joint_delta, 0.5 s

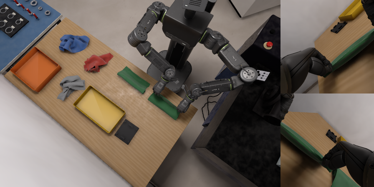R joints 108 -1 -116 98 -119 74 -66, 507 87 899, 11 -1 -99, 99 -9 11, 0, tips 13 32 105, 18 42 106, 4 37 105, -11 38 102, -23 40 92. L joints 109 67 -122 120 49 -49 66, 524 262 898, 11 -1 -99, -99 9 -11, 0, tips 13 -34 104, 18 -43 106, 3 -38 105, -11 -39 102, -23 -40 92. Torso joints 650. Base. Camera 874 176 2095, -24 -16 -96, -55 84 0

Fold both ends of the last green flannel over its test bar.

R424487500543410566573500t506537477i497477488m501490494r500501500l500500500 L435544479560350508587500t505464477i497524487m502511494r500499500l500499500 B500500500
